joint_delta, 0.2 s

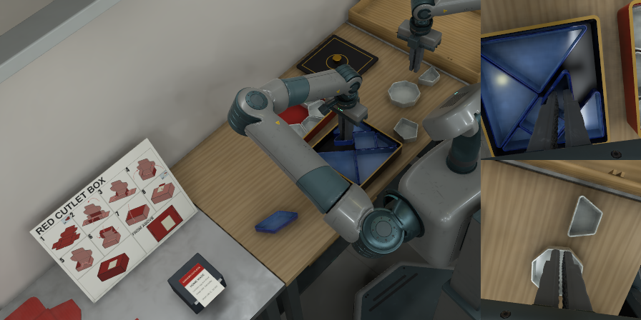R joints 120 60 -120 113 -78 81 123, 536 -366 976, 0 1 -100, -96 -27 -1, 5. L joints 113 13 -110 114 -75 69 13, 476 -14 954, 0 1 -100, 99 15 0, 9. Torso joints 662. Base. Camera -387 722 2419, 55 -23 -80, -56 -81 -15

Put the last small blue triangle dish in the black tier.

R503571483501472516510502 L497499499501495495502504 B500500500
